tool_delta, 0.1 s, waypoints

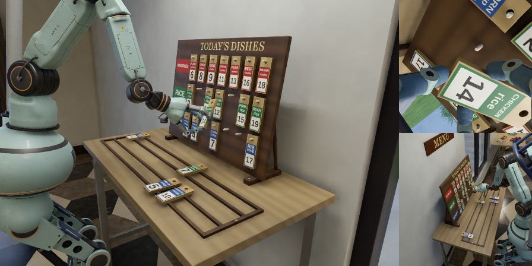R 15 255 970, 84 48 27, 36 -85 38, 46, tips 0 -27 144, 29 15 146, -29 16 146. Base. Camera 1201, 0 29 96, 100 -1 0

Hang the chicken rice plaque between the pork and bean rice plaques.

R498543542471522515485t500504499i479497493m521497493 B500500500
